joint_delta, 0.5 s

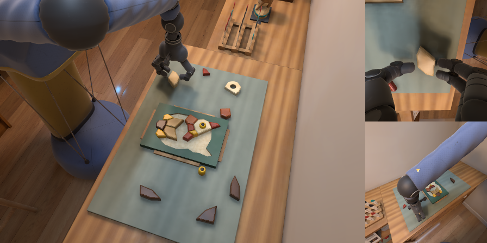R joints 113 8 -112 117 -63 12 12, 573 112 42, -1 0 -100, -99 -10 1, 47, tips 0 -36 159, 15 33 160, -15 34 161. Torso joints 612. Base. Camera 980 -578 893, -26 49 -83, 88 47 0

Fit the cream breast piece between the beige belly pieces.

R498497490500509493501500i500500500m500500500
